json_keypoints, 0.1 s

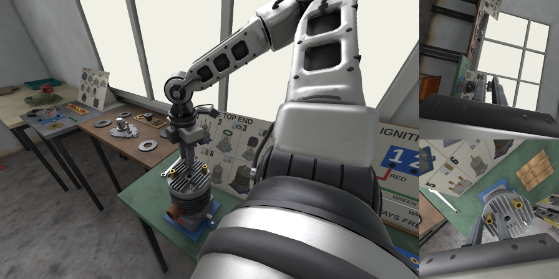R 323 -358 210, 1 0 -100, -92 39 -1, 27. L 480 269 219, 36 -93 0, 0 0 100, 13. Base. Head -60 34. Camera 84 -77 526, 41 -72 -57, -87 -50 0
{"right": {"points": [321.2, -358.0, 330.4, 344.5, -367.4, 210.6, 300.8, -349.1, 210.1]}, "left": {"points": [437.5, 381.5, 219.6, 480.0, 269.2, 235.7, 480.1, 269.3, 203.0]}, "base": [0.0, 0.0, 0.000], "head": [-1.051, 0.601]}

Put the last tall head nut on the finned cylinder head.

{"right": {"points": [320.3, -358.5, 333.4, 343.6, -367.9, 213.7, 299.9, -349.5, 213.1]}, "head": [-1.049, 0.601]}
